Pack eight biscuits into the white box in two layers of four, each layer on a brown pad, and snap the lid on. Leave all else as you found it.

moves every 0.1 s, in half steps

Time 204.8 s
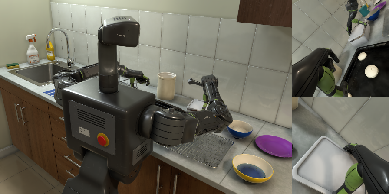C524 R590650565499600503549498587096t516474615i521620615m504620617r488620614l472612597e576615466 L499632592540591512409541498037t515489614i515417615m506456574r490460566l478461559e397609545

R492516498
R501514496502500500500
R501510496
R501508496
R500504498
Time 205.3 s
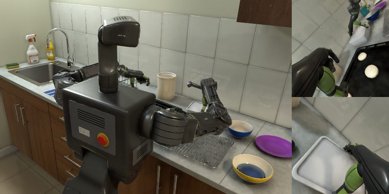C524 R590653565499600503549497587096t517474615i521620615m504620617r488620614l472612597e575618466 L499632592540591512409540498037t515489614i515417615m506456574r490460566l478461559e397609545

hold
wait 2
R501504496t496504502i500489505m501493502r500494503
R501506496t496511505i500484506m501490503r500493503
R501512496t496512506
R501520496i500484506r500492503
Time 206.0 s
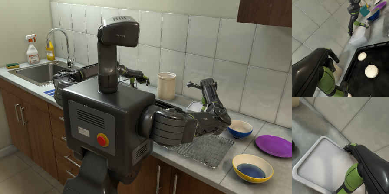C524 R590653565499600504549497587096t515473615i521619616m504619618r488619614l472612597e575618466 L499632592540591512409541498037t515489614i515417615m506456574r490460566l478461559e397609545

R501526496
R501534496
R501540496t501521508i499488505m500493501r500497501
R501544494
R501546494
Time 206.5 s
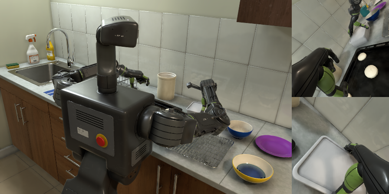C524 R590654565499600504549497587096t516474615i521621615m504621616r488621613l472612597e574618466 L499632592540591512409541498037t515489614i515417615m506456574r490460566l478461559e398610545

R503546496
Rr500497502
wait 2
R503540496
R503536496t500520508r500495502
R503526496
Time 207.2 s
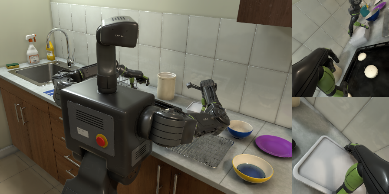C524 R590654565499600504549497587096t516473615i520621614m504621616r487621613l472612597e574619466 L499632592540591512409541498037t515489614i515417615m506456574r490460566l478461559e397610545

R503516496
R503508496
R503500496 L502498498
R501496496
R501494496
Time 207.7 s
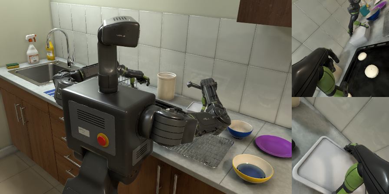C524 R590654565499600503549498587096t515473615i520620615m504620617r487620614l472612597e574618466 L499632592540591512409540498037t515489614i515417615m506456574r490460566l478461559e397610545

R501490496
R501488496
R501488496
R501490496
hold
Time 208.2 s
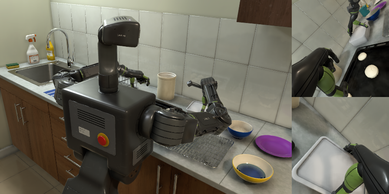C524 R590652565499600503549498587096t516475616i520619616m504619617r487619614l472612597e575618466 L499632592540591512409540498037t515489614i515417615m506456574r490460566l478461559e397609545

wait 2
R499494496
hold
R501492496t500520507i500487505m500491503l500499501
R500490498t500522507l500497502
hold
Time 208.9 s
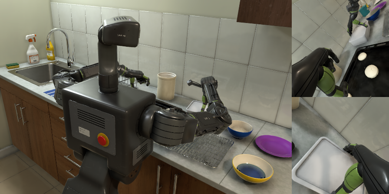C524 R590650565499600503549497587096t516478617i521615617m504616618r487617615l472611598e575617466 L499632592540591512409540498037t515489614i515417615m506456574r490460566l478461559e397609545

R499500496t500520506i500488505m500493502
Rt501514504m500496502l500499501
Rt501514503i500490504m500495502
Rt501509502i500493503m500497502l499500500
Rt500512502i500493503m500496502l500501499
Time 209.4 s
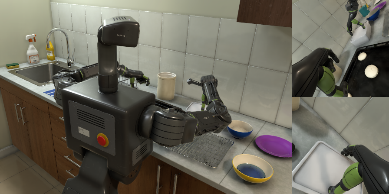C524 R590649565499600503549498587096t515494623i521604622m504609621r487617615l472608600e575616467 L499632592540591512409541498037t515489614i515417615m506456574r490460566l478461559e397609545

R503506496e502496498
R503502496t498502501i500501500m500502500r500502499l499506496
R503494496t505482495i500514493m500512494r500505497l499507495
R501476496t501472490i500521489m500517491r500508495l499510492
R499456494502500498500t499475489i500518490m500514492
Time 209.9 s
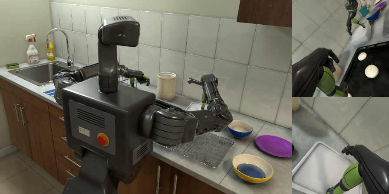C524 R590647565499600503549498587096t518482620i521615618m504617617r487621612l472614595e576614466 L499632592540591512409540498037t515489614i515417615m506456574r490460566l478461559e397609545

R501446484507500495500l500505495
R506444473512500492500l499504496
R513442456518500490500
R516440444525500487500
R514440440528500485500l500501499
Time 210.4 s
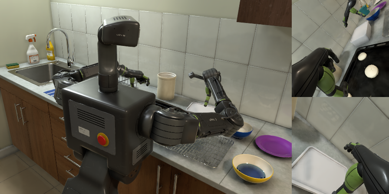C524 R593632557508598517548481586096t515470613i521624612m504625613r487625610l471620589e584615455 L499632592540591512409541498037t515489614i515417615m506456574r490460566l478461559e397609545

R513442446526498485500
R508458459518498490500
R505472475513500495500t500500499
R502488488
hold
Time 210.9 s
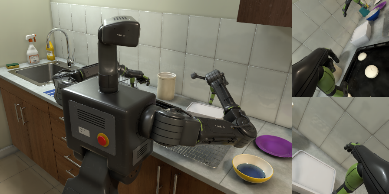C524 R595622549516593533545463581096t515469612i521624612m504625613r487625610l471621589e590617443 L499632592540591512409540498037t515489614i515417615m506456574r490460566l478461559e397609545

hold
hold
R499496496
hold
hold
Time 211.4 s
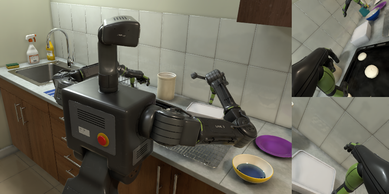C524 R595622549516593533546464581096t515470612i521624612m504625613r487625610l471621589e590617443 L499632592540591512409540498037t515489614i515417615m506456574r490460566l478461559e397609545

R500498498
hold
hold
hold
hold
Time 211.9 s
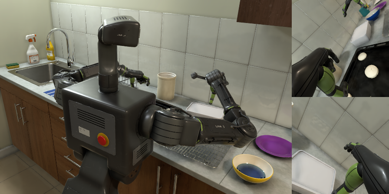C524 R595622549516593533546464581096t515470612i521624612m504625613r487625610l471621589e590617443 L499632592540591512409540498037t515489614i515417615m506456574r490460566l478461559e397609545

hold
hold
hold
hold
hold
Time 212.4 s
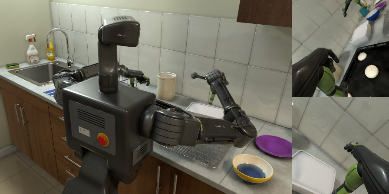C524 R595622549516593533546464581096t515470612i521624612m504625613r487625610l471621589e590617443 L499632592540591512409540498037t515489614i515417615m506456574r490460566l478461559e397609545

done
